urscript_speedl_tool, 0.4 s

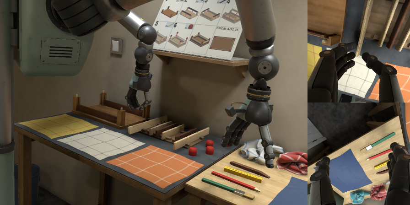R 291 313 824, 0 100 0, -47 0 88, 126, tips 0 -75 145, 23 74 147, 0 74 147, -23 74 147. L -35 351 1345, -3 98 19, 88 11 -46, 13, tips 0 16 145, 23 -14 147, 0 -15 146, -23 -15 146. Base. Camera 480, 2 24 97, 100 -9 0

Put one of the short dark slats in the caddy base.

speedl(in_tool([0.000, 0.000, 0.000, 0.00, 0.00, 0.00]), a=5) # right
rq_move(0) # right
set_thumb([0.000, 0.000, 0.000]) # right
set_index([0.000, 0.000, 0.000]) # right
set_middle([0.000, 0.000, 0.000]) # right
set_ring([0.000, 0.000, 0.000]) # right
speedl(in_tool([0.024, 0.168, 0.034, 0.01, 0.05, 0.20]), a=5) # left
rq_move(229) # left
set_thumb([0.000, 0.000, 0.000]) # left
set_index([0.000, 0.000, 0.000]) # left
set_middle([0.000, 0.000, 0.000]) # left
set_ring([0.000, 0.000, 0.000]) # left
set_base([0.000, 0.000, 0.000])
